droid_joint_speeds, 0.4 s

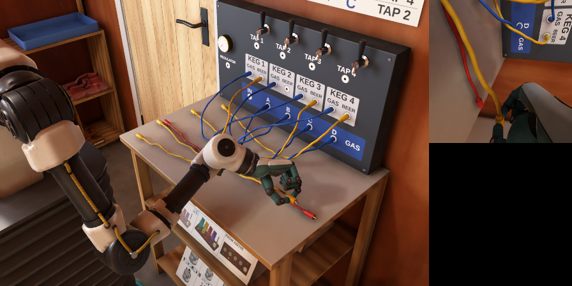R joints 6 20 106 -30 -70 -6, 454 -467 69, -4 -78 -63, 100 -8 3, 3, tips 18 32 107, 18 56 109, 7 44 65, -10 41 58, -21 41 53. Torso joints 296. Base. Camera -162 -850 754, 56 59 -58, 71 -70 -4

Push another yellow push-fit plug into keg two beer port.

[-0.04, 0.40, 0.47, 0.85, 0.21, -0.44, 1.00, 0.001, 0.017, -0.008, 0.005, -0.015, -0.011, 0.000, 0.001, -0.002, -0.001, 0.002, -0.002, 0.000, 0.002, -0.003, 0.000, 0.000, 0.000, 0.000]
